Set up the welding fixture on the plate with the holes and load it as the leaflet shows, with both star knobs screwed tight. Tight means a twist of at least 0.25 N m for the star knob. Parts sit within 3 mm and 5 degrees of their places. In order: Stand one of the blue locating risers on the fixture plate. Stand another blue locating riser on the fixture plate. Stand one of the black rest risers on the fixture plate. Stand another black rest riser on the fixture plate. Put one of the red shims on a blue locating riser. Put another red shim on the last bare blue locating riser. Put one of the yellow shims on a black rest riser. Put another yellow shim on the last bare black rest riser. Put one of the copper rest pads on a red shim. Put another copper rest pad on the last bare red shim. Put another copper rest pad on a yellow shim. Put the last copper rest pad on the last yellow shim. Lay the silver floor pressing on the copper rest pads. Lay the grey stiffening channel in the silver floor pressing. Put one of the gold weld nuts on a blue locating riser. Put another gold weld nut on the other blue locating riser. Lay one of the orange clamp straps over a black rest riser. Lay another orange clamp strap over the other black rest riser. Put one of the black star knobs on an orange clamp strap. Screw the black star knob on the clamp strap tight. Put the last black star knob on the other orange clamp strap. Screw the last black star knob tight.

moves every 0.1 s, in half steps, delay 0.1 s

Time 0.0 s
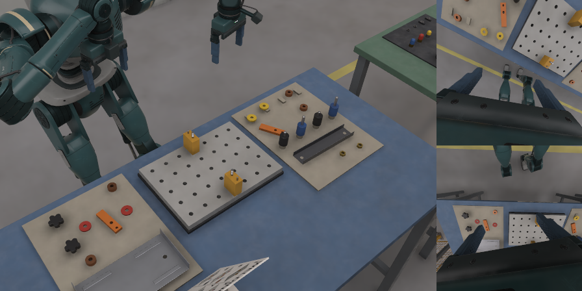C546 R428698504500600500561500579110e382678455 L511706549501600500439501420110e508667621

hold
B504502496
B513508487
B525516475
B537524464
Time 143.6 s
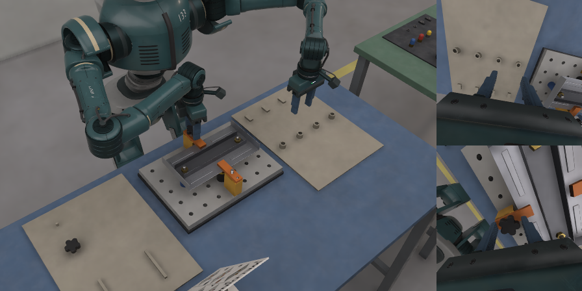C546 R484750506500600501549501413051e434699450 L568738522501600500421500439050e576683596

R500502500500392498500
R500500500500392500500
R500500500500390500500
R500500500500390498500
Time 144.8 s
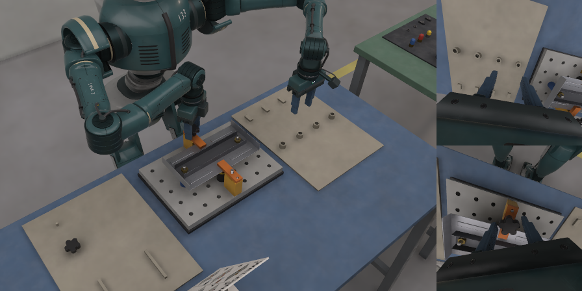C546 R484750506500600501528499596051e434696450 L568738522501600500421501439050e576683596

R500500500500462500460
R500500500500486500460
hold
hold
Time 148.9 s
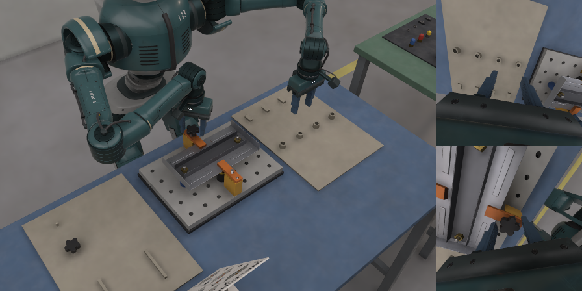C546 R484750506499600501401499517051e434706451 L568738522501600500421500439050e576683596

R500500500500392498500
R498500500500390500500
R498500500500390500500e502482498
R500500500500392498500
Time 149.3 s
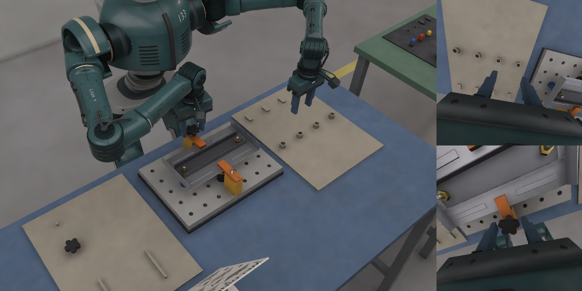C546 R484750506499600500418499443051e434704451 L568738522501600500421501439050e576683596

R500498500500392498500
R500500500500392500500
R500500500500390500500
R500500500502390498500
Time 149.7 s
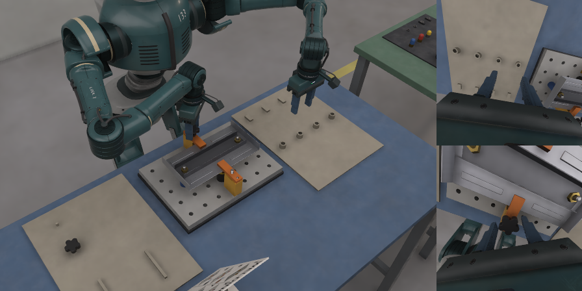C546 R484750506499600500481499402051e435701450 L568738522501600500421500439050e576683596

R500500500502392498500
R500500500500392498500
R500500500500390500500
R500500500500390500500
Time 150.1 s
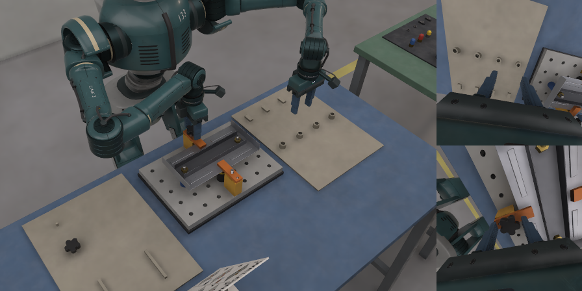C546 R484750506500600500556500417051e434699450 L568738522501600500421500439050e576683596

R500500500500392500500
R500500500500392498500
R500500500502392498500
R500500500500392500500
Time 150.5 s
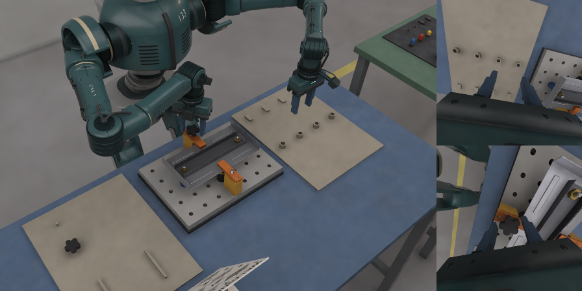C546 R484750506500600500598500480051e435698450 L568738522501600500421500439050e576683596

R500500500500390500500
R502500500500390500500
R500500500500392500500
R500500500500392498500
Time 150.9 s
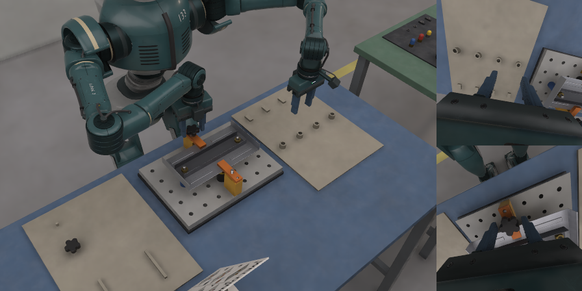C546 R484750506500600500583501555051e435697450 L568738522501600500421500439050e576683596

R500500500502390498500
R500500500502390500500
R500500500500398500460
R500500500500428500460
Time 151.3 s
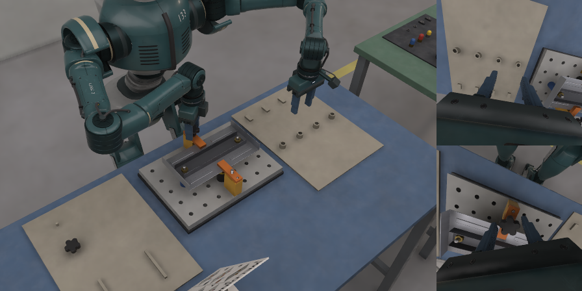C546 R484750506500600501530499595051e434696450 L568738522501600500421501439050e576683596

R500498500500462500460
R500500500500486500460
R500500500500496498490
R500500500500500498490
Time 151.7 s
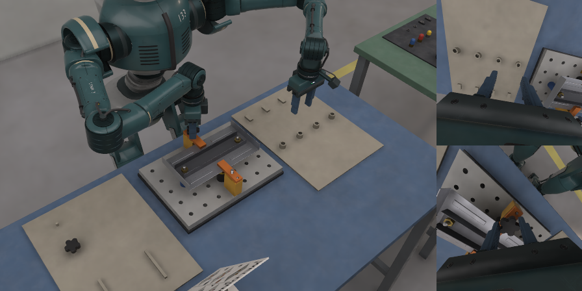C546 R484750506499600501495499600039e434695450 L568738522501600500421501439050e576683596

R500500500500500500490
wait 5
R500500500500546500500
R500500500500590502500
R500500500500612502500
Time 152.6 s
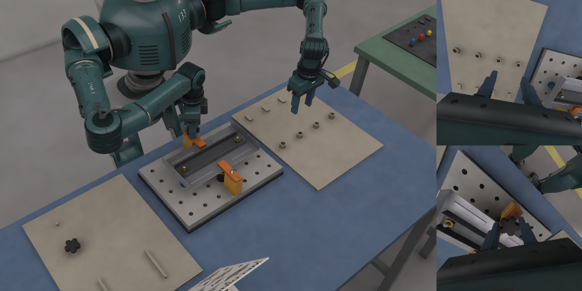C546 R484750506500600501506499600039e434695450 L568738522501600500421500439050e576683596

R500500500500612502500e502498500
R500500500500612502500
R500500500500612502500
R500500500500614502500
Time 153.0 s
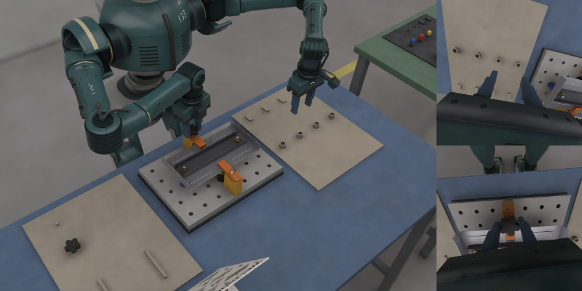C546 R484750506500600500569500573039e434696450 L568738522501600500421501439050e576684596

R500500500500614502500
R500500500502614504500
R500500500502612504500
R500500500502612504500
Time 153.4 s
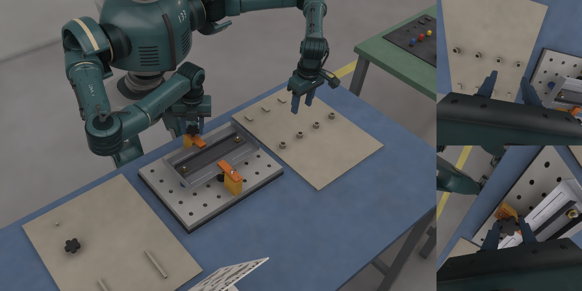C546 R484750506501600501600499491039e434698450 L568738522501600500421500438050e576683596

R498500500500612504500
R498500500502614504500
R498500500502614504500
R498500500502614504500
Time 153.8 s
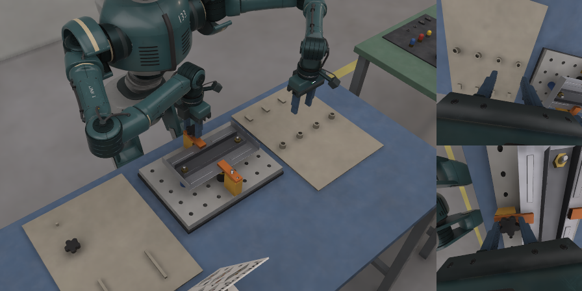C546 R484751506501600500562500422039e434699450 L568738522501600500421500439050e576683596

R498500500502612502500
R498500500502612502500
R498500500502612502500
R498500500504614502500e498504502
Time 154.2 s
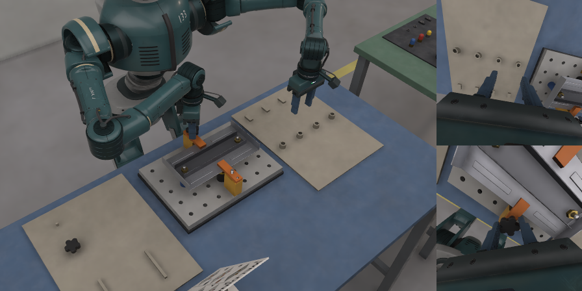C546 R484751506501600500487500401039e434701450 L568738522501600500421500439050e576683596

R498500502504610502500
R498500502502590502500
R498498502502570500500
R498498502502560500500
